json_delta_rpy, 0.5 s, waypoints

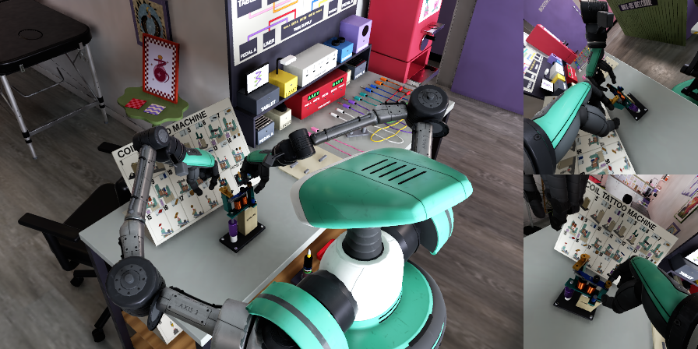R 463 -147 1074, 11 21 -97, 99 -1 11, 15, tips 15 26 124, 15 69 125, 7 43 73, -10 40 65, -22 40 58. L 486 1 1146, 0 -4 -100, 23 97 -4, 9, tips 15 -30 124, 15 -64 126, 7 -44 74, -10 -40 66, -21 -39 59. Base. Camera -223 566 1950, 51 -56 -65, -74 -67 0

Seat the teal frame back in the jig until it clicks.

{"right": {"position": {"x": 1.8, "y": 7.0, "z": 30.0}, "rotation": {"roll": -2.1, "pitch": -1.4, "yaw": 0.2}, "grip": 0.17, "thumb": {"thumb_x": -0.3, "thumb_y": 0.4, "thumb_z": 0.0}, "index": {"index_x": 0.0, "index_y": -0.9, "index_z": 0.0}, "middle": {"middle_x": 0.0, "middle_y": 0.1, "middle_z": 1.2}, "ring": {"ring_x": -0.1, "ring_y": 0.6, "ring_z": 0.3}, "little": {"little_x": -0.2, "little_y": -0.4, "little_z": 1.3}}, "left": {"position": {"x": -0.3, "y": 0.9, "z": 1.1}, "rotation": {"roll": -0.1, "pitch": 0.1, "yaw": 0.2}, "grip": 0.09, "thumb": {"thumb_x": 0.0, "thumb_y": 0.1, "thumb_z": 0.1}, "index": {"index_x": -0.2, "index_y": -0.4, "index_z": 0.0}, "middle": {"middle_x": 0.0, "middle_y": 0.1, "middle_z": 0.0}, "ring": {"ring_x": -0.1, "ring_y": 0.0, "ring_z": 0.2}, "little": {"little_x": 0.3, "little_y": 0.0, "little_z": 0.0}}, "base": {"forward": 0.0, "left": 0.1, "turn_left": 0.0}}
